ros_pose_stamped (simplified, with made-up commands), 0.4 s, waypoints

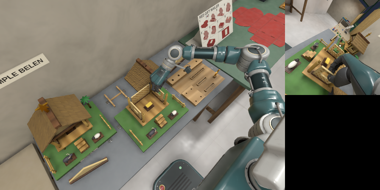R 519 -172 164, 3 6 -100, -3 100 6, 8, tips 15 34 124, 23 57 125, 7 56 126, -10 40 57, -21 38 54. Base. Camera 213 198 897, 39 -33 -86, -67 -74 -2
pose: {position: {x: 0.5189, y: -0.1718, z: 0.1636}, orientation: {x: -0.016, y: 0.999, z: 0.028, w: 0.013}}
gripper: {position: 0.0080}
thumb: {thumb_x: 0.0150, thumb_y: 0.0336, thumb_z: 0.1245}
index: {index_x: 0.0231, index_y: 0.0569, index_z: 0.1252}
middle: {middle_x: 0.0071, middle_y: 0.0563, middle_z: 0.1261}
ring: {ring_x: -0.0100, ring_y: 0.0404, ring_z: 0.0572}
little: {little_x: -0.0210, little_y: 0.0382, little_z: 0.0538}
base: {forward: 0.0000, left: 0.0000, turn_left: 0.000}

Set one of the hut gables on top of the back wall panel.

pose: {position: {x: 0.5213, y: -0.1782, z: 0.2060}, orientation: {x: -0.003, y: 0.999, z: 0.029, w: 0.014}}
gripper: {position: 0.0319}
thumb: {thumb_x: 0.0150, thumb_y: 0.0236, thumb_z: 0.1242}
index: {index_x: 0.0231, index_y: 0.0697, index_z: 0.1252}
middle: {middle_x: 0.0061, middle_y: 0.0705, middle_z: 0.1252}
ring: {ring_x: -0.0099, ring_y: 0.0402, ring_z: 0.0650}
little: {little_x: -0.0209, little_y: 0.0382, little_z: 0.0568}
base: {forward: -0.0001, left: 0.0001, turn_left: 0.000}
